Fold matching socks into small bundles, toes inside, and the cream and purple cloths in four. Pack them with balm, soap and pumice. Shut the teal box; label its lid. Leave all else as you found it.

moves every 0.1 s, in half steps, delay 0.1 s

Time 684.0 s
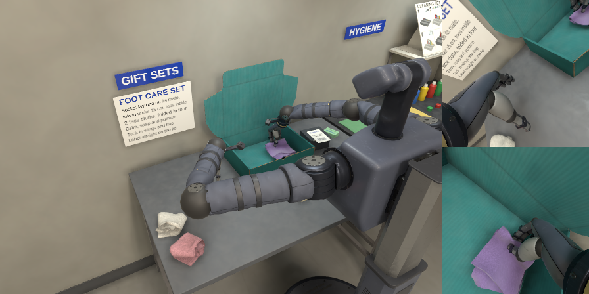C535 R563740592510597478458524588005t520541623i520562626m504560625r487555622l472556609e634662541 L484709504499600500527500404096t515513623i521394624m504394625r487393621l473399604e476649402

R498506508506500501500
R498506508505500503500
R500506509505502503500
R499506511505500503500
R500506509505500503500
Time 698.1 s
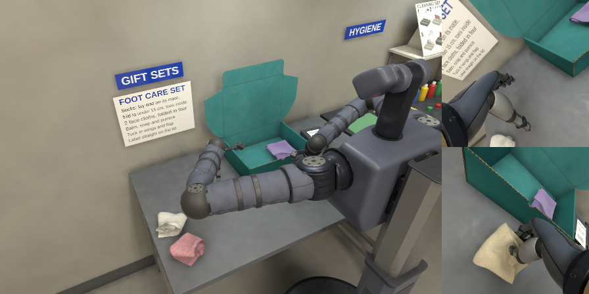C535 R579735521509597479460523589007t516538622i521560625m504560625r488558622l473560610e651652546 L484709504499600500527500404096t515513623i521394624m504394625r487393621l473399604e476650402

R496448503482500491500i500491497l500499500
R495448502482500491500
R495448502480500490500t501515495m500495499r500499499l500499500
R494450499479498492500
R493450501483498494500t501516494i500491497r500499500
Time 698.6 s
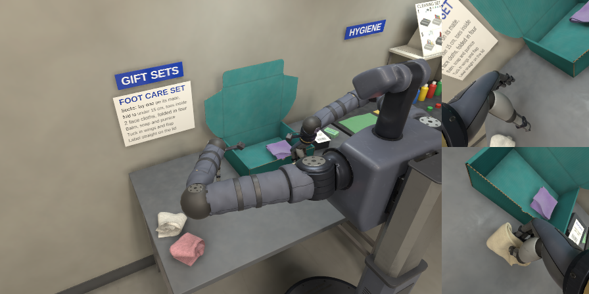C535 R578719521518590461463543582007t516538623i521559625m504559625r488556622l472558610e653644546 L484709504499600500527500404096t515513623i521394624m504394625r487393621l473399604e476650402

R494452504487500494500i500490497m500495498r500499500l500499500
R489452508489500495500t501517494r500498500
R486452511489498495500
R485452513489498495500l500499500
R484456514489498495500m501494498
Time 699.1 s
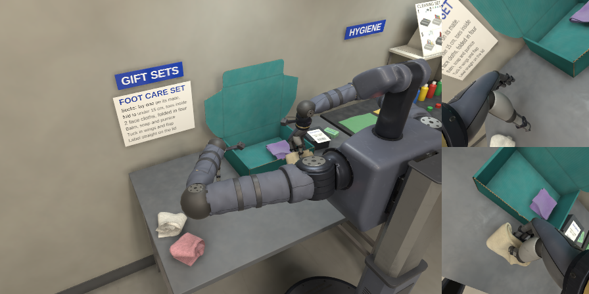C535 R576705522523584451465555576006t516537624i521559625m504559625r488554622l472557610e652638546 L484709504499600500527500404096t515513623i521394624m504394625r487393621l473399604e476650402

R483462516491500496500i499490497l500499500
R484466514493500496500t501518493
R488474510495500497500r500499500
R492484507496500498500i499490496l500499500
R497492505
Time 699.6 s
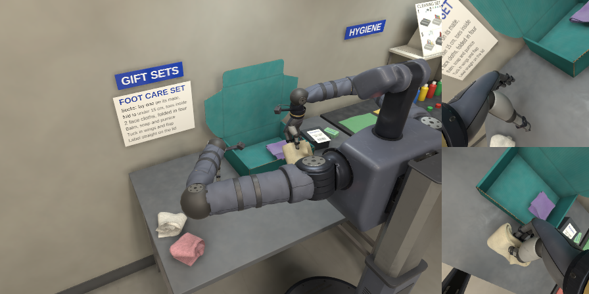C535 R572696526526579445466561572006t516537624i521558625m504558625r488554622l472556610e648635545 L484709504499600500527500404096t515513623i521394624m504394625r487393621l473399604e476650402

hold
hold
hold
hold
hold
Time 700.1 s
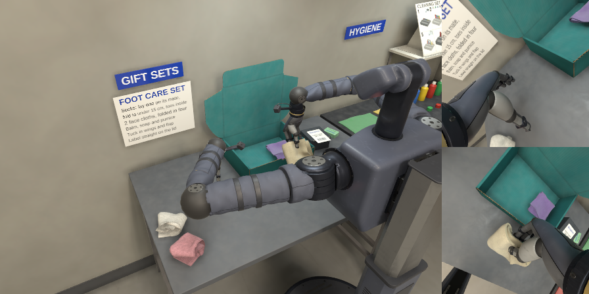C535 R572695526526579445466561571006t516537624i521558625m504558625r488553622l472555610e648635545 L484709504499600500527500404096t515513623i521394624m504394625r487393621l473399604e476650402

hold
hold
hold
hold
hold
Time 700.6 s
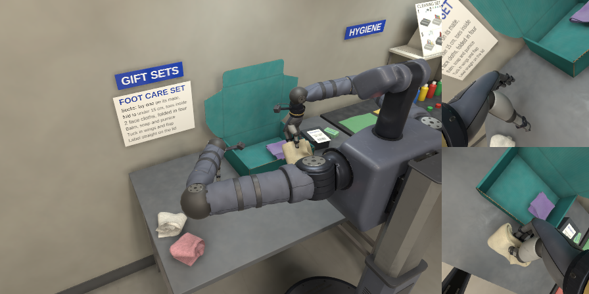C535 R572695526526579445466561571006t516537624i521558625m504558625r488553622l472555610e648635545 L484709504499600500527500404096t515513623i521394624m504394625r487393621l473399604e476650402

hold
hold
hold
hold
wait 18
R494496504
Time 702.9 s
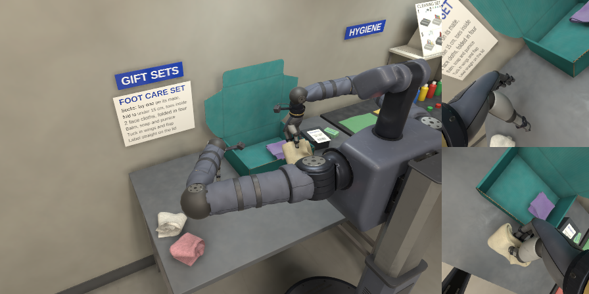C535 R572695526526579445466561571006t516537624i521558625m504558625r488553622l472555610e648635545 L484709504499600500527500404096t515513623i521394624m504394625r487393621l473399604e476650402

R489492508
R485488513
R481486515
R477484520
R473482523
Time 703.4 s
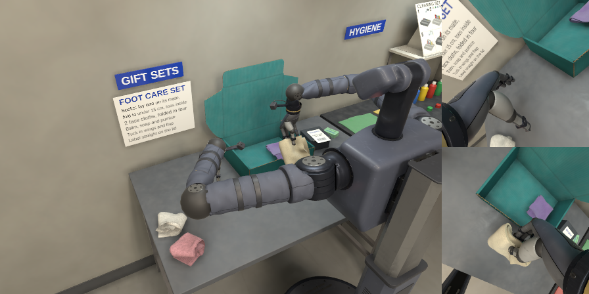C535 R568692529526579444466561571006t516537624i521558625m504558625r488553622l472555610e645634545 L484709504499600500527500404096t515513623i521394624m504394625r487393621l473399604e476650402

R471484524
R472490526500498500500
R471494528
R471498528
R467500531
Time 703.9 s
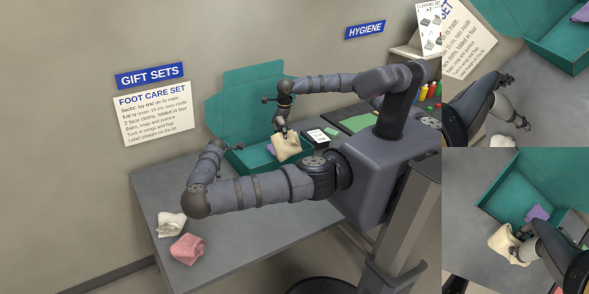C535 R559689536527579445466562571006t516537624i521558625m504558625r488553622l472555610e637633543 L484709504499600500527500404096t515513623i521394624m504394625r487393621l473399604e476650402

R466502533
R465504534
R467506535
R471508532
R475508528
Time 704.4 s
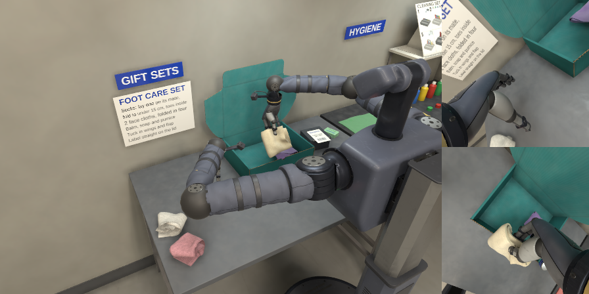C535 R550690546527579444466562571006t516537624i521558625m504558625r488553622l472555610e626635539 L484709504499600500527500404096t515513623i521394624m504394625r487393621l473399604e476650402

R481508522
R488512516
R491520513
R492530512
R494538508
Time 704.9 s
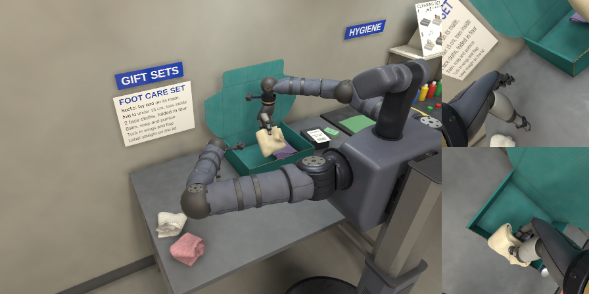C535 R546695551527579444466562571006t516537624i521558625m504558625r488553622l472555610e619638536 L484709504499600500527500404096t515513623i521394624m504394625r487393621l473399604e476650402

R493546505
R495548506e487536494 Le500500500
R496548507
R496546507502502501500
R496544507504500502500
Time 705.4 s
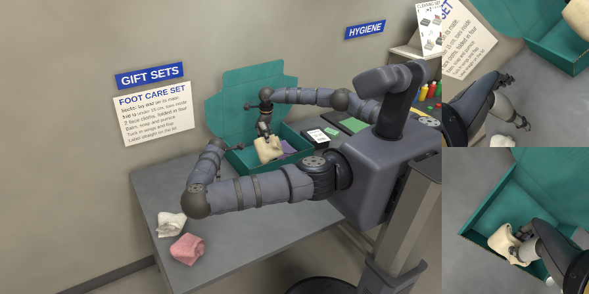C535 R544708553527579445466562571006t516537624i521558625m504558625r488553622l472555610e615647534 L484709504499600500527500404096t515513623i521394624m504394625r487393621l473399604e476650402

R496540507505500503500
R496536509505500503500
R496532507505500503500
R499528506505500503500
R499522506
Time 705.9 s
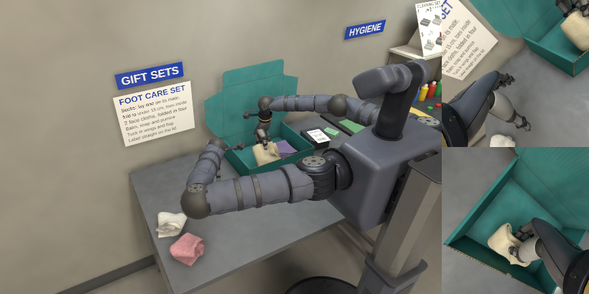C535 R543718555525582448465558574006t516537624i521558625m504558625r488553622l472555610e614652533 L484709504499600500527500404096t515513623i521394624m504394625r487393621l473399604e476650402

R500516504502500501500
R500506500502500501500
hold
R500498500
hold
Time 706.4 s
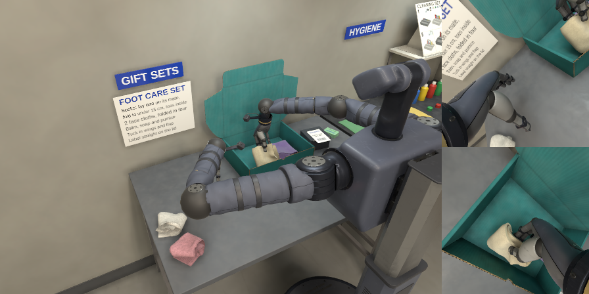C535 R543721556525583450464556575006t516537624i521558625m504558625r488553622l472555610e614654533 L484709504499600500527500404096t515513623i521394624m504394625r487393621l473399604e476650402

R500500500
hold
R498504504502500501500
R496506507504500502500
R497510512507500504500
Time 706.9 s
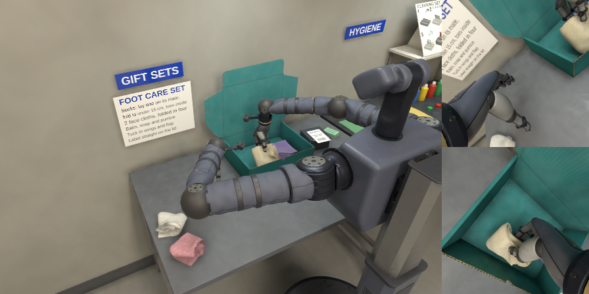C535 R542722557524583450464555575006t516537624i521558625m504558625r488553622l472555610e614654532 L484709504499600500527500404096t515513623i521394624m504394625r487393621l473399604e476650402

R496514513509500504500
R495516515509500504500e501518498
R492518516511502505500
R493518514511502505500
R493518514511500505500
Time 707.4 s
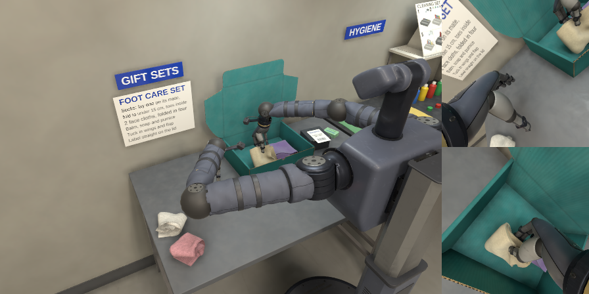C535 R540726561520588458462547580006t516538624i521559625m504558625r488553622l472555610e614657532 L484709504499600500527500404096t515513623i521394624m504394625r487393621l473399604e476650402

R494518517511500505500
R494518517509500504500
R493518514511500505500
R493520514511500505500e504518497
R495520515511500505500e504520497
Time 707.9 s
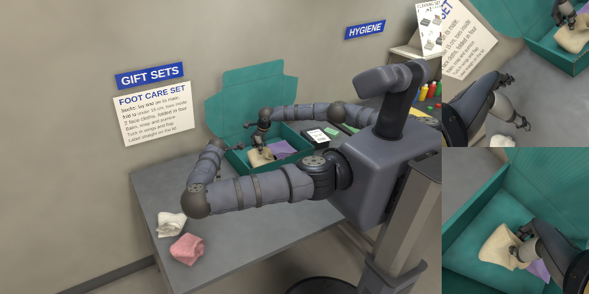C535 R538731566516593467460537584005t516538623i521559625m504558625r488553622l472555610e614659531 L484709504499600500527500404096t515513623i521394624m504394625r487393621l473399604e476650402

R493520514511500505500e500518496
R492518516511500505500
R493518514511500505500
R495520515513500506500
R495520515513500506500
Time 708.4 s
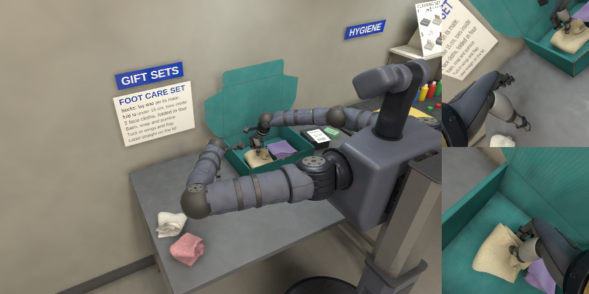C535 R536737570512596476459527587005t516539623i521560625m504559625r488553622l472555610e613664530 L484709504499600500527500404096t515513623i521394624m504394625r487393621l473399604e476650402

R496518513511500505500
R495516511511500505500i500488496
R496514509509500504500e503518495
R496510507505500503500e501518494
Rm500493497
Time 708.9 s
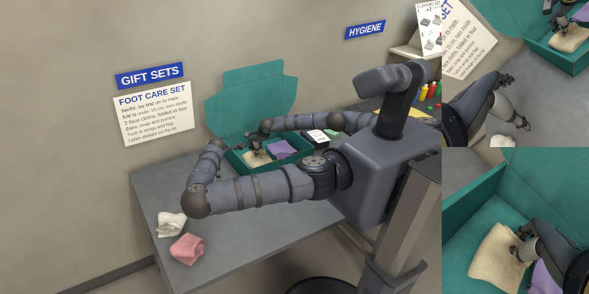C535 R535741574507599485457517589005t516539623i521560626m504559626r488553622l472555610e614667529 L484709504499600500527500404096t515513623i521394624m504394625r487393621l473399604e476649402

R500502500502500501500
hold
hold
R500500504502500501500
R498500508504500502500t501515494i499488496
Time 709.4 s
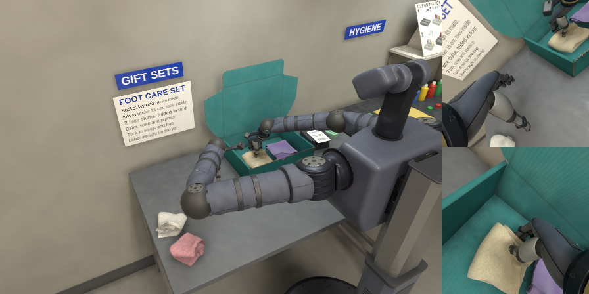C535 R534742574507599486457515589005t516539623i521560626m504559626r488553622l472555610e614668529 L484709504499600500527500404096t515513623i521394624m504394625r487393621l473399604e476650402

R495500511505502503500t500510497i499491497m500495498r500502500l500502500
R495500511507500504500t499500500i500498499m500500499r500506500l500506500
R496500509509500504500t499489501i500506499m500507499r500508499l499512500
R497500510509500504500t499492501i500501499m500502499r500507500l500508500
R497500510507500504500t499484501i500510500m500510500r500510500l501509500
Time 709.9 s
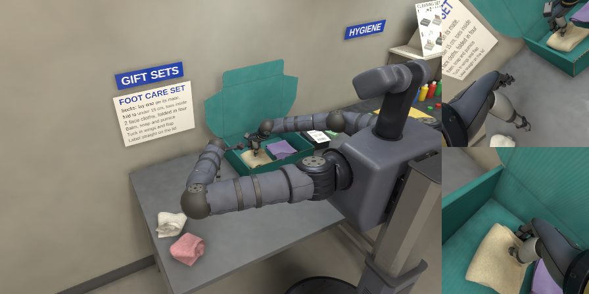C535 R533742577504600492457508590014t515534624i521563625m504563625r488560621l472563610e614669529 L484709504499600500527500404096t515513623i521394624m504394625r487393621l473399604e476650402

R496500509507500504500t500490500i500504500m500503500r500506500l501505499
R496500507507500504500t500486500i500508500m500508500r500510500l500509499
R497500505507500504500t500492500i500502500m500502500r500504500l500504500
R497500505507500504500t500491500i500504500m500504500r500505500l500505500
R498500504507500504500m500503500r500503500l500503500e508508502
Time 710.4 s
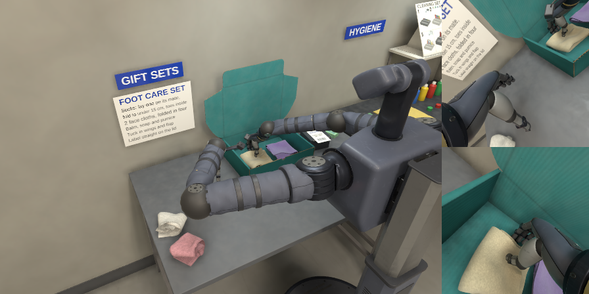C535 R532742580500600499457501590038t515518624i521571625m504571625r488571622l473573609e614669529 L484709504499600500527500404096t515513623i521394624m504394625r487393621l473399604e476650402

R498500504509500504500
R500500504509500504500t500498500i500501500
R500498504507500504500t501500500l500501500
R499498506507500504500t501502500m500499500r500497500l500498500
R498500504507500504500t500510499i500496499m500498499r500494500l500494500
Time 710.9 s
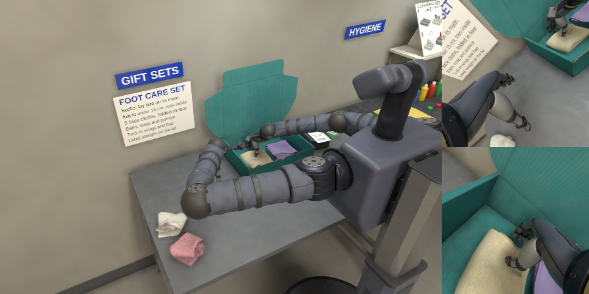C535 R531741581497600507457493590045t515514624i521573625m504574625r488574621l473576609e616670530 L484709504499600500527500404096t515513623i521394624m504394625r487393621l473399604e476650402

R499500502507500504500t500504500i500499500m500499500r500499500l500499500
R499500502507500504500t500508500i500497500m500498500r500496500l500496500
R499500502505500503500t500501501i500503501m500502501r500505500l500505500
hold
Ri500503500
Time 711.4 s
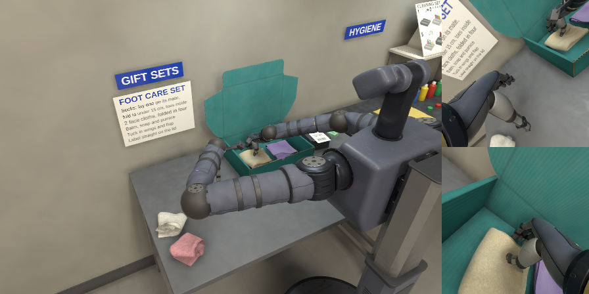C535 R531741582494599512458486590038t515520624i521572625m504573625r488571622l473574609e618670531 L484709504499600500527500404096t515513623i521394624m504394625r487393621l473399604e476650402

hold
hold
R502500505
R503500508r500499500l500499500
R504498511
R505496513t499501499
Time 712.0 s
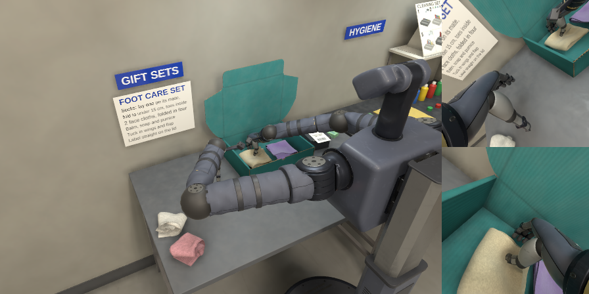C535 R531741583494599512458486590040t515519625i521574625m504574626r488575622l473577609e618670531 L484709504499600500527500404096t515513623i521394624m504394625r487393621l473399604e476650402

R506492514
R508490511r500501500l500501500
R509486509
R508482506t500499500i500501500m500501499
R506480505r500501500l500501500
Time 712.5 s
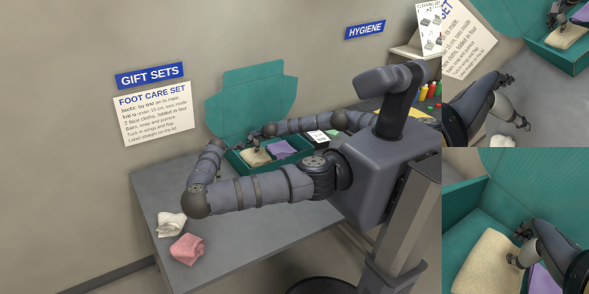C535 R533739586494599512458486590039t515520624i521574625m504574626r488574622l473576609e619669532 L484709504499600500527500404096t515513623i521394624m504394625r487393621l473399604e476650402

R507482504498500499500t500498500i500502500m500502499r500502500l500502500
R507482504m500501500
R506482501498500499500t500497500i500502500m500502500r500502500l500502500
R507482499496500498500
R507480499496500498500t500497500i500502500m500502500r500502500l500502500
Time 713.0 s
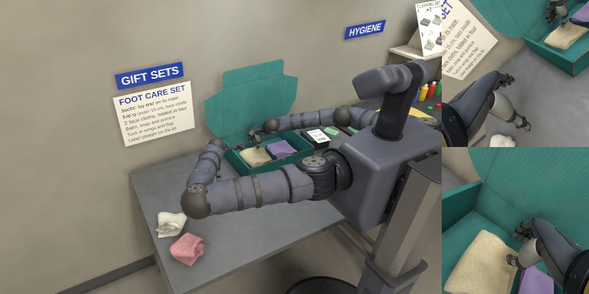C535 R535733587495599512458487590043t515518624i521576625m504576625r488577622l473579609e622666535 L484709504499600500527500404096t515513623i521394624m504394625r487393621l473399604e476650402

R507480499
R508482497498500499500i500502500m501502500r500502500l500502500
R508484497496500498500
R506486496t501499500
R503488495498500499500r500501500
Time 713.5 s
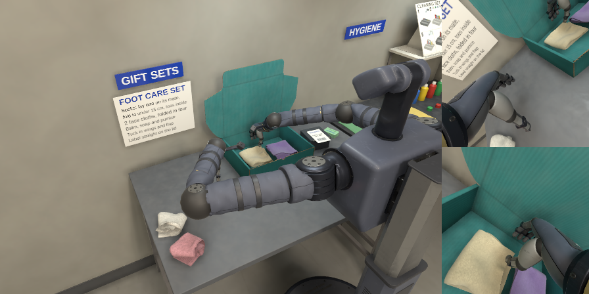C535 R537728586496600509458490590048t514515624i521579625m504579625r488579621l473581609e625662537 L484709504499600500527500404096t515513623i521394624m504394625r487393621l473399604e476650402

R502492496
R503496499
hold
hold
hold
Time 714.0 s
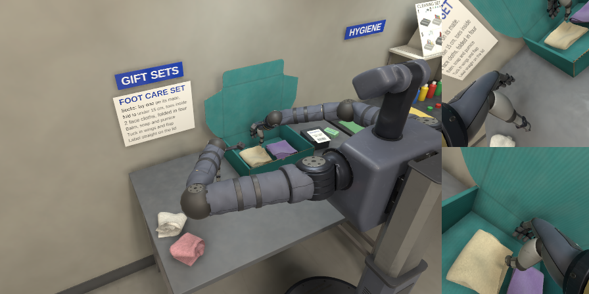C535 R538727586496600508457491590049t515515624i521579625m504579625r488580621l473581609e626661538 L484709504499600500527500404096t515513623i521394624m504394625r487393621l473399604e476650402

R504492500498502499500l500501500
R510484498t500499500i500501500m500501500r500501500
R514478498500504500500
R520474496498506499500t500498500i500502500m500502500r500501500l500501500
R524466496498508499500r500501500
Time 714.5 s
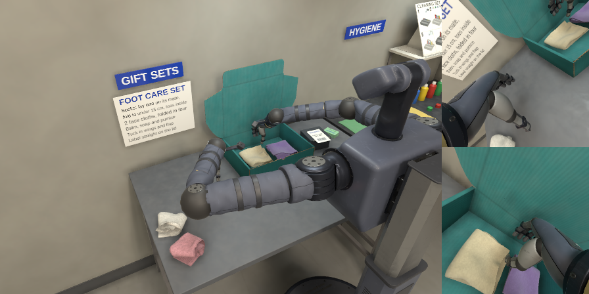C535 R540723585497600508460492591051t515514624i521580625m504580625r488580621l473582609e628659539 L484709504499600500527500404096t515513623i521394624m504394625r487393621l473399604e476650402

R529464496496510498500t500498500i500502500m500502500r500502500l500502500
R536466495496510498500
R543470494496512500500t500497500i500502500m500502500r500503500l500503500
R550478493496518500500r500502500
R555484493496524498500t500497500i500503500m500503500r500503500l500502500
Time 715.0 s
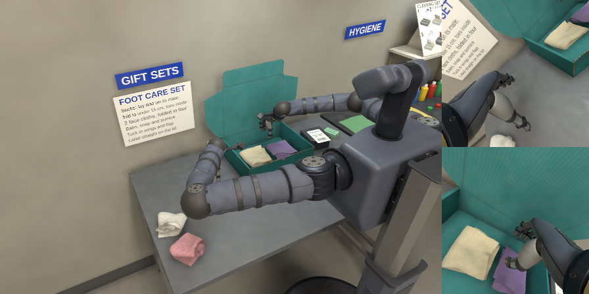C535 R550714584498600505470495595056t515511624i521582625m504582625r487583621l472586609e637654543 L484709504499600500527500404096t515513623i521394624m504394625r487393621l473399604e476650402

R558488491498528499500l500501500
R563490489498528499500t500497500i500503500m500503500r500503500l500503500
R566490488496526498500l500502500
R568492489496528498500t500497500i500503500m500503500r500503500l500502500
R570492490498528499500l500501500e545502504
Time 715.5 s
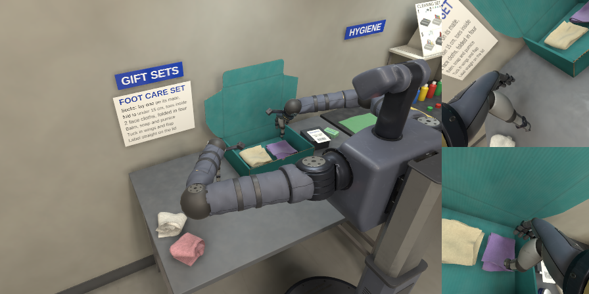C535 R567711581499600503495497600063t515508624i521586625m504586625r487587621l472589609e648651545 L484709504499600500527500404096t515513623i521394624m504394625r487393621l473399604e476650402

R570494490498528499500t500497500i500503500m500503500r500503500l500502499
R570496490496528500500l500502499
R571496490496528500500t500497500i500503500m500503500r500503500l500503499
R571498490496526498500t500497500
R570498490496526498500i500503500m500503500r500502500l500505498
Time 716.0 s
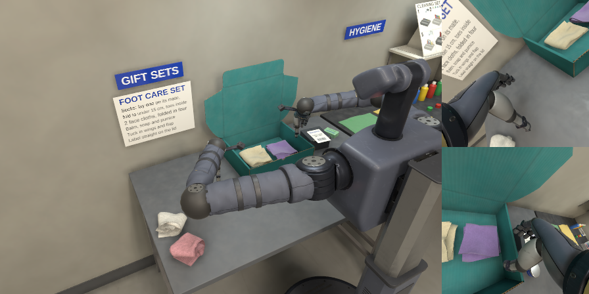C535 R587709578499600501523499597071t515504624i521590625m504590625r487591621l473590609e661651546 L484709504499600500527500404096t515513623i521394624m504394625r487393621l473399604e476650402

R567500490498528499500t500498500r500502500l500503499
R567502490498530499500t500497500i500503500m500503500r500503500l500503499
R571508492498532499500
R572514493498532499500t500497500i499503500m500503500r500502500l500502499
R574518494500532500500
